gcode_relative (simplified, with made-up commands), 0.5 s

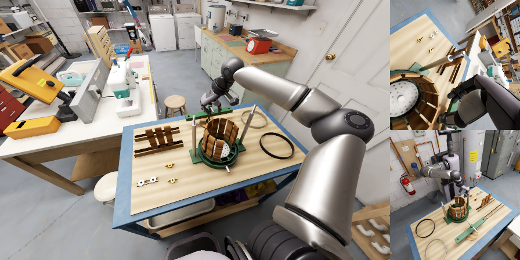R 535 -213 1134, 10 -33 -94, 39 88 -26, 28, tips 12 7 104, 18 48 105, 3 48 105, -8 34 56. Base. Head -16 47. Camera 127 -24 1500, 65 -18 -73, -27 -96 0

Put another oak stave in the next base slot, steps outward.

G91 G1 X42.6 Y112.6 Z-13.4 A4.7 B5.5 C-25.0 S27.8
